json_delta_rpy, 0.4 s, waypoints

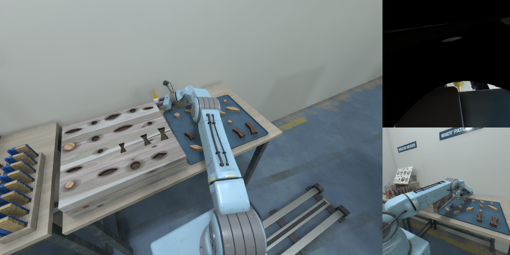R 824 -44 40, 48 84 -27, -87 49 0, 32. Base. Camera 13 148 630, 63 -32 -71, -45 -89 0

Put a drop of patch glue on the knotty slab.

{"arm": {"position": {"x": -0.3, "y": -0.8, "z": 31.0}, "rotation": {"roll": -0.1, "pitch": 0.0, "yaw": 0.0}, "grip": 0.00}}
